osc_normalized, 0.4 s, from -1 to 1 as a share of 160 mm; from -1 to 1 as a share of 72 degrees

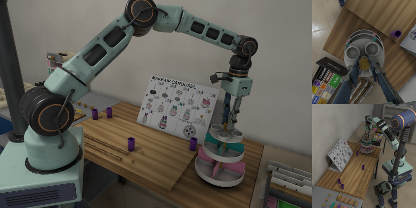R 628 70 256, -1 0 -100, -4 100 0, 28. Base. Camera 159 -562 639, 25 88 -40, 97 -26 5

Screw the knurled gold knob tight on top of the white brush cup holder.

[0.000, 0.003, 0.000, 0.002, -0.001, 0.002, 0.21, 0.000, 0.000, 0.000]
